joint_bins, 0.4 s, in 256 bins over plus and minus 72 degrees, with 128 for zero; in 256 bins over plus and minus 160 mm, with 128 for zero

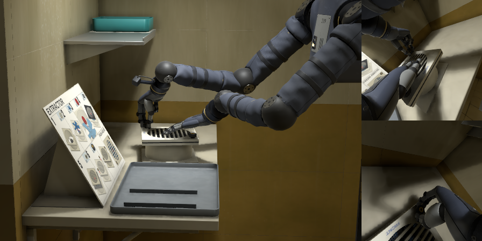R joints 40 17 -30 73 -5 -97 80, 634 -284 99, 1 1 -100, 45 -89 0, 17, tips 15 31 124, 24 61 125, 6 64 125, -10 43 56, -22 41 51. L joints 44 7 -80 85 14 -48 49, 482 -162 51, 8 -19 -98, -77 62 -19, 30, tips 55 -104 75, 27 -144 97, 5 -153 102, -17 -145 97, -40 -122 85. Torso joints 780. Camera 710 1782 563, -9 -97 -21, -100 9 1

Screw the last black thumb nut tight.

145 112 137 90 117 111 169 4 128 128 128 128 128 128 128 128 128 128 128 128 128 128 128 128 128 128 128 128 128 128 75 128 128 128 128 128 128 128 128 128 128 128 128 128 128 128 128
